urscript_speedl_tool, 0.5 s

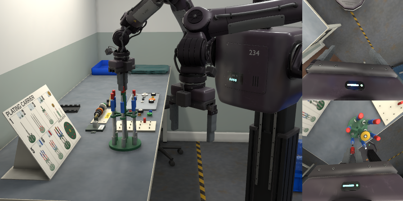R -124 372 1473, 0 100 0, 66 0 75, 13. L 102 344 888, 0 100 0, 70 0 -72, 110. Base. Camera 659, 0 28 96, 100 1 0

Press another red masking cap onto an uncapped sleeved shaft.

speedl(in_tool([0.013, 0.001, 0.040, 0.00, 0.00, 0.00]), a=5) # right
rq_move(255) # right
speedl(in_tool([0.000, 0.000, 0.000, 0.00, 0.00, 0.00]), a=5) # left
rq_move(0) # left
set_base([0.000, 0.000, 0.000])
